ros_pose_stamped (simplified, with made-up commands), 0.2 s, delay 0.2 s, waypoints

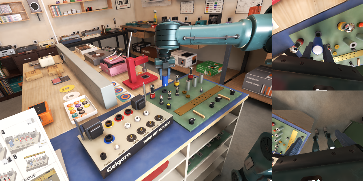R 481 -10 324, 0 0 -100, 0 -100 0, 110. L 349 569 121, 1 1 -100, 20 -98 -1, 33. Base. Camera -475 520 542, 82 24 -52, 21 -97 -12
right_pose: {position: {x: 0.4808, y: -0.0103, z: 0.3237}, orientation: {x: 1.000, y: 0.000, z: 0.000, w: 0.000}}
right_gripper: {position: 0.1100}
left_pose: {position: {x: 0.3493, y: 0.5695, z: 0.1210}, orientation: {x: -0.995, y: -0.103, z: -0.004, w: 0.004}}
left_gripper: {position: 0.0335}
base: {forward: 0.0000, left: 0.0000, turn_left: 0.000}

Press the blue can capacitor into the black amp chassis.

right_pose: {position: {x: 0.4806, y: -0.0104, z: 0.3238}, orientation: {x: 1.000, y: 0.000, z: 0.000, w: 0.000}}
left_pose: {position: {x: 0.2581, y: 0.5697, z: 0.1518}, orientation: {x: -0.988, y: -0.155, z: -0.002, w: 0.002}}
left_gripper: {position: 0.0228}
base: {forward: -0.0001, left: -0.0001, turn_left: 0.000}
